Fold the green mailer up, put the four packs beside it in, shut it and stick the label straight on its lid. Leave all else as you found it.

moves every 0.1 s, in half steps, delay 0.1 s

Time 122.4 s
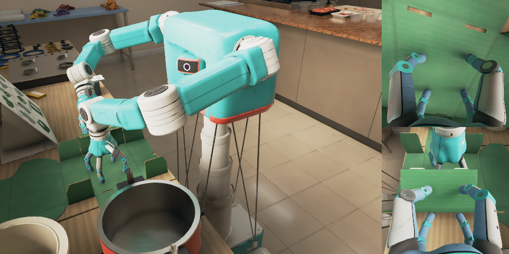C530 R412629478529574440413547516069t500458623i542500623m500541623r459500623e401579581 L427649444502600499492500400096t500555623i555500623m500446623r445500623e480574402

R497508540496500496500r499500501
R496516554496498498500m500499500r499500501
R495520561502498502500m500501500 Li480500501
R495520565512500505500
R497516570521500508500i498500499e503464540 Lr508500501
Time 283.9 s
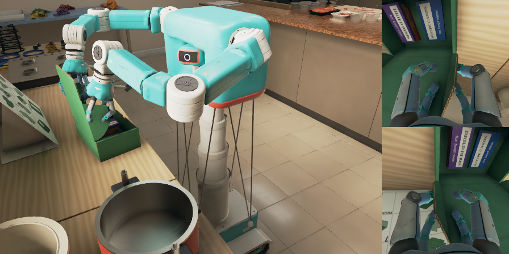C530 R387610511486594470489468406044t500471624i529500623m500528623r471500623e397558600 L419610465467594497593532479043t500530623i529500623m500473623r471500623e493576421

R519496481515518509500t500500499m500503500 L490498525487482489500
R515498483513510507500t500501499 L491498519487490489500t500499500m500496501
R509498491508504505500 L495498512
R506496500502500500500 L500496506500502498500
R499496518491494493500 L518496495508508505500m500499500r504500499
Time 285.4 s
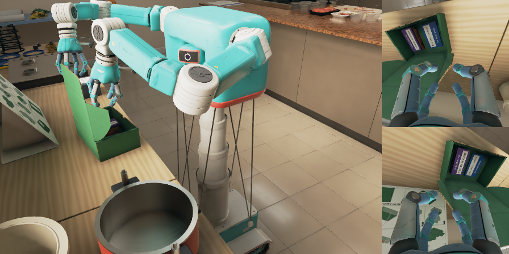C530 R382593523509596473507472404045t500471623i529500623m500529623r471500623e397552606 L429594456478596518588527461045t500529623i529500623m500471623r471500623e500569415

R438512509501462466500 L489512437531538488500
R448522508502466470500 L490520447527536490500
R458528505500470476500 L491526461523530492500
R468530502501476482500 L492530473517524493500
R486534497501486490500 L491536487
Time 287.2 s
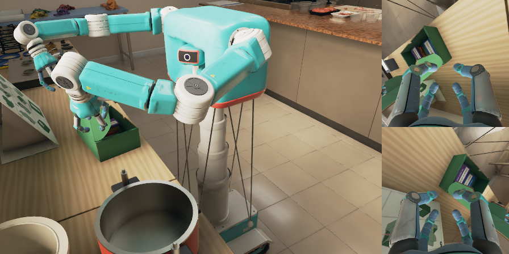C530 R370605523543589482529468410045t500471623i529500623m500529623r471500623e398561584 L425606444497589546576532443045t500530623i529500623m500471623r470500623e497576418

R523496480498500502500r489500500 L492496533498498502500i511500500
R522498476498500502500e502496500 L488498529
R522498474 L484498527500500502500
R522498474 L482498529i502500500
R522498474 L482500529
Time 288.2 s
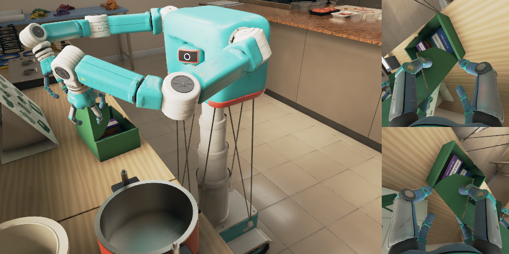C530 R380605511540590481531467411069t500459623i542500623m500541623r459500623e399561582 L418606460494590543575533442069t500541623i542500623m500459623r459500623e490576425

R525508516482502523500 L523508518482498525500e540512469
R525510518480500526500e492498575 L525510518482500527500
R523510518480500526500e498500574 L525512518482500525500i499500500
R523512518480500526500e501504568 L523512518482500525500
R523514516480500526500 L523514518482500525500m500501500
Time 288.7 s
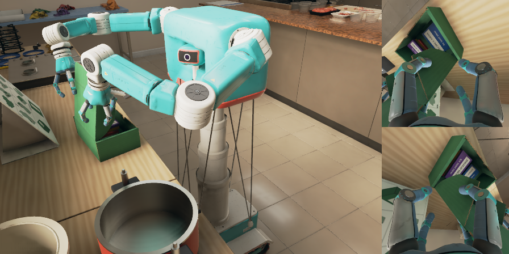C530 R386608514519592466539461417069t500459623i542500623m500541623r459500623e396562602 L423609464473592529567539437071t500541623i543500623m500457623r459500623e499579418

R523516514482500525500 L523518516482500525500
R521514512482500525500 L519516515480498526500m500502500
R519518515482500525500 L519518515480498526500
R517520515480500526500i499500501 L519520515482500525500i499500500
R517520513480500526500 L517522513482500525500
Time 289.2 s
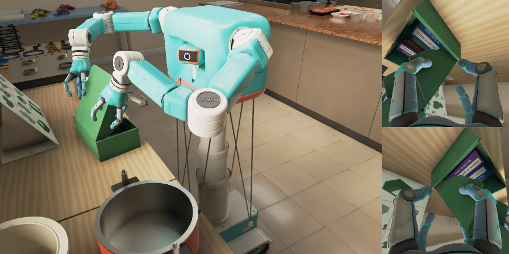C530 R391613518497586450549458424070t500459623i542500623m500542623r459500623e398564617 L428614467451586512557543430071t500541623i542500623m500457623r459500623e506584414

R515520509482502525500 L515522511480500526500m500503500
R513520509482502527500 L513522509480500526500i499500500
R511520507482500525500 L511522507482498523500
R508512505487500515500 L506514506489498515500m500503499
Li499500500
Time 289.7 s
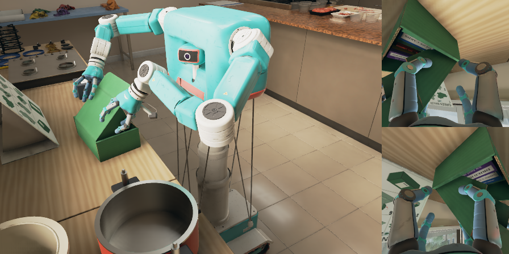C530 R394619521477573436560458432070t500459623i542500624m500542623r459500623e401571626 L431620470432573499546542422070t500541623i542500623m500457623r459500623e511591414

Ri500500499 Lm500503499
Lm500503500
R498494500502500498500t500496500i504500499m500504500r496500500 L502498500
R483484511513500485500t500487500i514500500m500514500r488500500 L508496495500502498500
R468468522522502470500t500480500i526500499m500523499r480500500 L515496491502502496500
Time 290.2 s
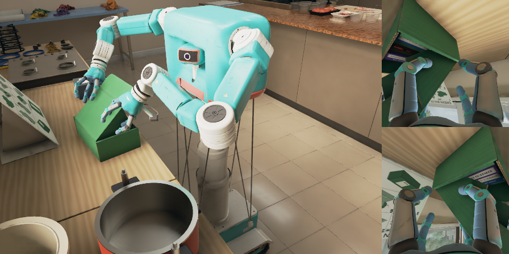C530 R395619521476572434560458432071t500458623i542500623m500542623r458500623e401572627 L431620470430571497546542421070t500541623i541500623m500458623r459500623e512592415

R470450526526508466500t500473500i532500498m500526500r474500500 L513496491
R482438525526514466500t500483500i521500499m500519499r479500499 L510498493502500498500
R498420526528522466500t500491500i509500500r487500499 L508498495509500487500m500503500
R512408523530530466500t500495499m500503500 L508498495516500477500
R525404510530534468500e497436460 L506496498520502472500
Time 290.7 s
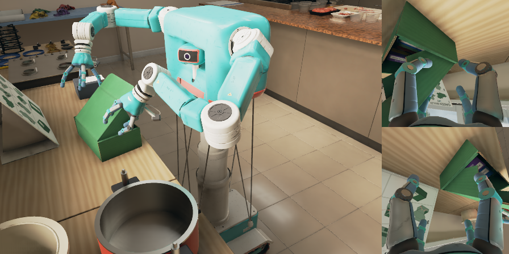C530 R389606528495589454539460417126t500431624i573500622m500570623r430500623e400557624 L434620468434575501547542423070t500541623i541500623m500458623r459500623e514590413

R536414495530534472500t500498499 L504496500520502470500i501500500
R552434468529530480500 L504496500520500470500
R566456445527526488500t500501500 L502496502520500470500
R571474430525524492500 L502496502520500472500m500503500
R569488427524524494500 L504496502520502472500
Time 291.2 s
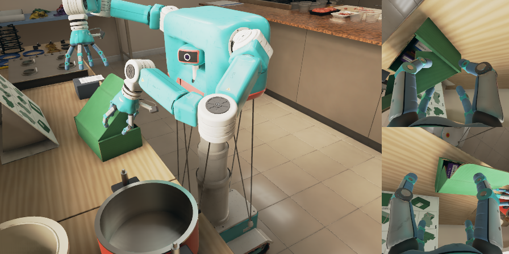C530 R400586523506598479504479402126t500428623i572500623m500572623r428500623e399543605 L435620468457589517559542431070t500541623i542500623m500458623r459500623e511586412

R559510425518520501500 L504496502520502470500
R546528424515516507500e522492398 L502496502520500470500
R537538429515514509500 L502496502520500472500
R535544437513512509500 L500494498518500475500
R538550475 L491484481511500483500
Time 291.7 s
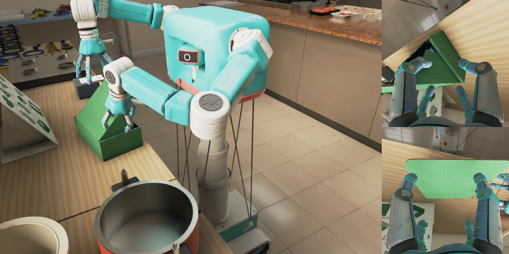C530 R415592501502600498485499401126t500428623i572500623m500572623r428500623e405541571 L436619469484592537571537440069t500541623i542500623m500459623r459500623e506585415

R541554515500502502500 L477478460
R541564533 L457486455498498502500m500499500
R540572529 L443500456498496506500
R534578524e490534507 L431512457497494508500m500498500
R528578520t500500501e492534505 L423518458497494508500
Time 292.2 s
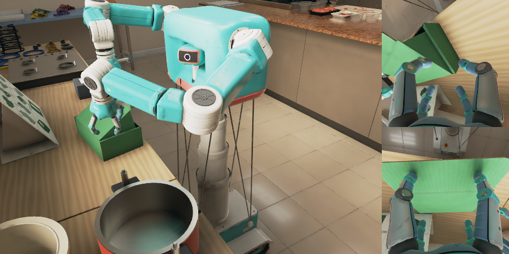C530 R425607504500600500483500401126t500428623i572500623m500572623r428500623e403547572 L428617459487591539573536442068t500541623i542500623m500460623r459500623e502582416

R521574514e496540496 L423520460497494508500
R515568511498500502500e498536496 L423522464495492510500
R513550509493500511500e498520500 L424528482495492508500
R513532511486500521500t500501500 L430532505496494506500
R513518509480500526500 L440528533
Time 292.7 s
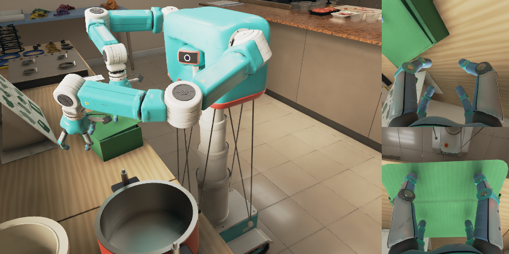C530 R430627507497600498484498401126t500428624i572500623m500572623r428500623e402556572 L406625449478591535574539445069t500541623i542500623m500459623r459500623e489582426

R511514507480500526500 L454534554
R504510504480502528500i499500500 L459532563
R502512502478502530500t500501500 L463532563
R498514498476500532500 L474526554
R494514494476500534500 L487520545
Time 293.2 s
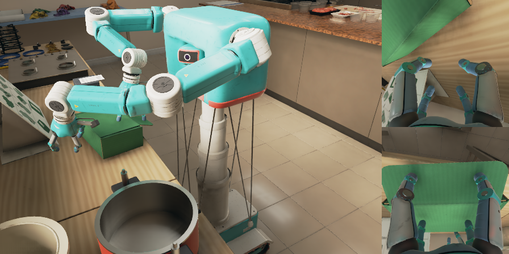C530 R432631509473594480487476404126t500428623i573500623m500572623r428500623e403555571 L392634463476591534573540445069t500541623i542500623m500459623r459500623e477583443

R491510493480502532500i497500501 L499514534
R491508493484502525500 L506508528
R492504495487502519500 L507502516
R494502498493500513500 L505500508502500500500
R504504506495500508500
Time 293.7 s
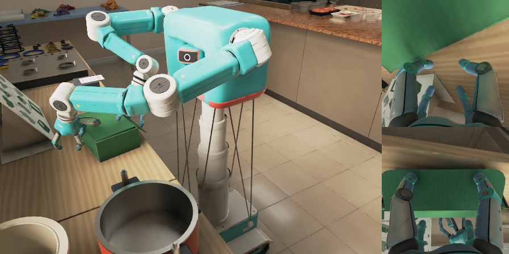C530 R430633507452581465495458409126t500427623i572500623m500572623r428500623e404559567 L391637471475591534574540445069t500541623i538500623m500459623r459500623e476585446

R515506513t500502501 Li506500501
R526508522500502502500e505510488 Li507500501
R530506526504502498500i498500501e507508487
R523500518506500494500e502504498 Li507500500
R513492509507500489500i500500501e495492508 Li506500500
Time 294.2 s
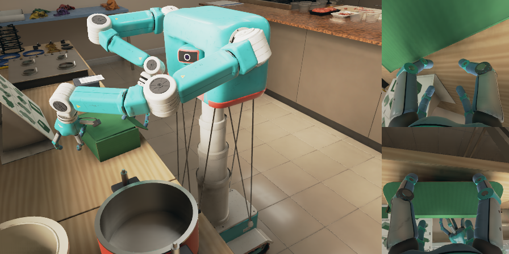C530 R435634511451580465495457410126t500429623i571500623m500572623r428500623e406561564 L391638471476591535574540446069t500541623i540500624m500459623r459500623e476585447

R504492504505500492500t500499500i501500500
hold
Ri501500499 Li501500500
Rr502500501
Li500500499
Li499500499
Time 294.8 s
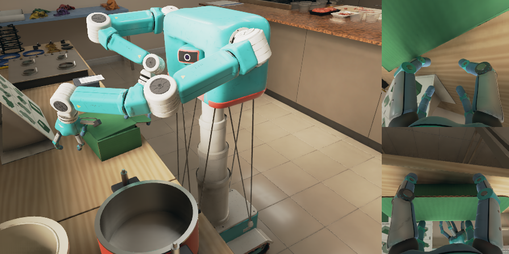C530 R436634512455583468493461408126t500428623i572500623m500572623r428500623e405560565 L391638471476591535574540446069t500541623i543500623m500459623r459500623e476585446

R502498500
R502500500 Li499500500
Li499500500
Rr502500501
R502498500 Li499500500
hold
R494492502509500489500r503500501 L500496506
R482480505524498470500 L501496514
R480476503520498470500 L501496516500498500500
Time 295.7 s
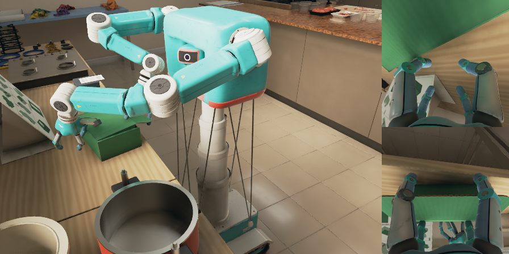C530 R436633512457585470492463407126t500428623i572500623m500572623r428500623e404559566 L391638472476591535574540446069t500541623i542500623m500459623r459500623e476585447

R490484501503498492500r501500500 L501498510
R494490496491500513500t500501500
R492488495484500523500i499500501r499500500 Li503500501
R485484491482500523500 Li504500501
R481478485485500519500t500502500 Li505500501
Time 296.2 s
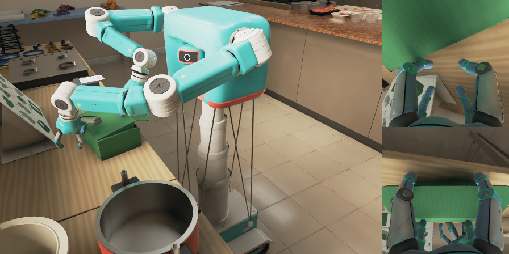C530 R433630512461588472491466406126t500427623i573500622m500572623r430500624e403556571 L391638473475591534574541447069t500541623i539500623m500459623r459500623e476585447

R477474482491500513500t500503501
R472474478498500504500i496500502 Li507500500
R468476476504502496500i495500502e497474512
R466478476509502489500t500503501e497474514 Li508500500
R464484475513500483500i494500502r501500500e497482514 Li509500500
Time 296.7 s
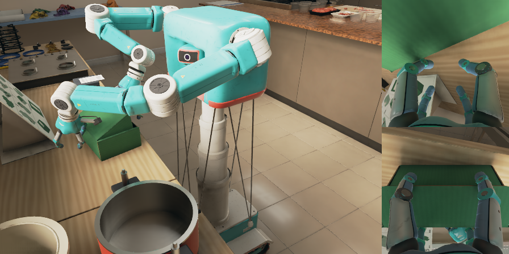C530 R426624507457585469493463407126t500428623i574500622m500573623r427500623e403550572 L391637473475591534574541447069t500541623i538500623m500459623r459500623e476585447

R464490475516500477500t500503501 Li510500500
R464496475518500475500
R468506476516500477500i495500502m500497501r504500501 Li510500499
R479510484511500485500t500502501m500496501 Li510500499
R494508494502500498500r505500501 Li510500499
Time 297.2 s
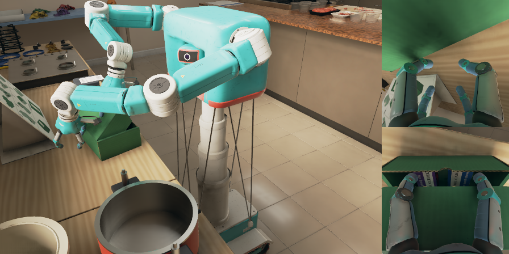C530 R418623502474595481487477403126t500429623i572500623m500574622r426500622e402550574 L391638473475591534574540447069t500541623i540500623m500459623r459500623e476585447

R504504502500500500500m500497501r504500501
R509506507506502494500t500501501r503500501
R511508509511502485500r503500502
R513512511515500481500m500497502 Li505500500
R513516511516500479500i498500501m500496502r505500503
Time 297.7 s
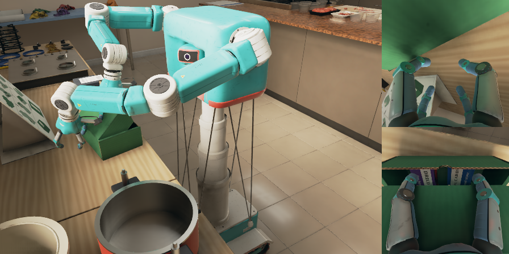C530 R419624502480597485486482403126t500429624i570500624m500573622r426500622e402551573 L391638474475591534574540446069t500541623i545500623m500459623r459500623e476585447

R511516509518500477500t500501500 Li503500500
R506516506516500479500t500501500i499500500m500496502r506500502
R504518504516500479500t500499500m500496502 Li502500501
R502516504515500481500m500495502r506500502 Li501500501
R502516502511500485500
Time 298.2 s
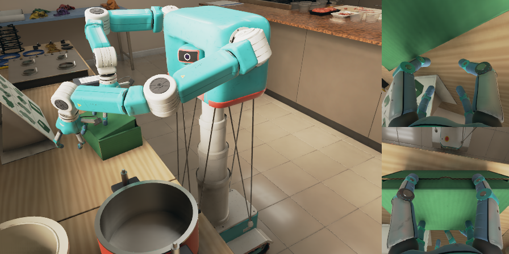C530 R421628503499600499484499401126t500429624i570500624m500573623r427500623e402556571 L391638474475591534574540446069t500541623i545500623m500459623r459500623e476585447

R502514502t500500499i499500500 Li501500500
R502508502504500496500i501500499r506500502 Li499500500
Ri502500499m500496501
hold
Li499500500
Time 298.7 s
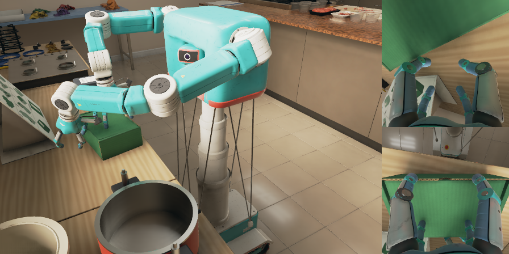C530 R421629503505600503484504401126t500428623i571500623m500571623r428500623e403558570 L391638474475591534574540446069t500541623i543500624m500459623r459500623e476585447

R502490504t500509500i491500500m500491500r511500501 L500482500t500495500i495500500m500504500r504500500
R502460504t500513500i487500500m500488500r513500500e500474504 L502452500e500496496
R495438510502494504500t500512500i488500500m500490499r511500499 L504428502i495500500m500504500r504500500e500464480
R484440523503486516500t500509500i489500500m500490499r509500499 L508420503t500497499i495500499m500504499r504500499
R469458536506476528500t500506500i488500500m500489500r511500500 L514426503496508502500t500499500i497500500m500501500r501500500
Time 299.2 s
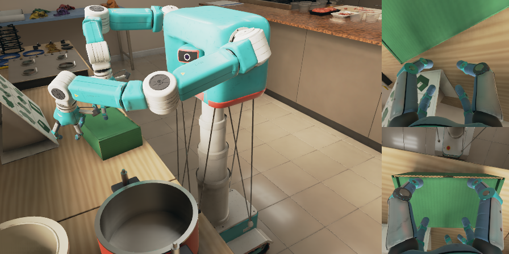C530 R420621505502600504488505401105t500441623i559500623m500560623r441500623e403553571 L391627474475591534574541446061t500537623i539500624m500462623r462500623e476582445

R456480549507466538500t500505500i488500500m500488500r512500500 L523448506492522505500
R450492556507460542500t500505500i488500500m500488500r512500500 L531462506486534507500t500501500
R450494558509458543500t500506500i488500500m500488500r512500500 L537472507484542507500
R448494558509458545500t500508500i488500500m500488500r512500500 L541480509483546509500
R448498558507460546500t500509500i488500500m500488500r512500500 L545484509483548509500
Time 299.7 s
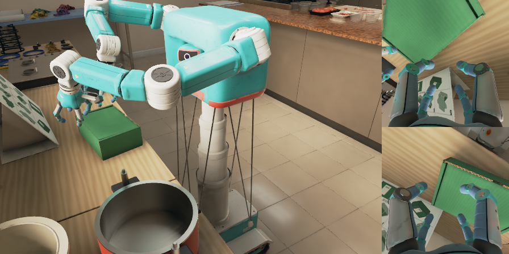C530 R404617521460591505523515404078t500451623i541500623m500542623r458500623e401542581 L400615475480593531550537421060t500537623i536500624m500463623r463500623e479575438

R448498558507460546500t500509500i488500500m500488500r512500500e497480540 L545484511483548507500
R446498560509460545500t500510500i488500500m500488500r512500500e495484546 L545484511483546509500
R446496560507458546500t500512500i493500500m500489500r511500500e496490552 L545482509483546509500
R446496558507458544500t500512500i494500500m500495500r505500500 L545484509484546507500
R446496558507460544500t500512500i496500500m500496500r504500500 L543484511484544507500e513482481
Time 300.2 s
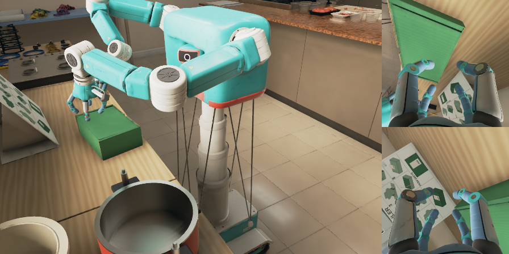C530 R390616535429570490546534418049t500464623i528500623m500527623r473500623e400538592 L411612477484596524511526404060t500537623i536500624m500463623r463500623e482574433

R448498560507460546500t500503499i494500498m500494498r506500498 L541486511484542507500e515484481
R454498562507458546500t500510496i482500493m500481493r518500493 L531488508488532507500
R461498563507458546500t500502499i497500499m500497499r502500499e504536602 L514492503
R469496571507464538500t500510497i490500496m500490496r510500496e516546631 L504496502
R476496580504476526500t500498502i509500503m500509503r491500503e533540640
